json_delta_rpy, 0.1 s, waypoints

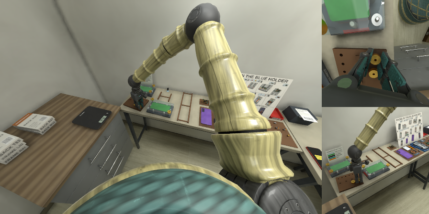R 774 -62 36, 0 0 -100, -51 86 0, 23. Base. Head -19 46. Camera 127 -27 664, 66 -23 -72, -33 -95 0

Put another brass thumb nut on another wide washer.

{"arm": {"position": {"x": -0.4, "y": -2.1, "z": 21.7}, "rotation": {"roll": 0.1, "pitch": 0.3, "yaw": -0.6}, "grip": 0.00}, "head": {"pan": 0.1, "tilt": 0.0}}
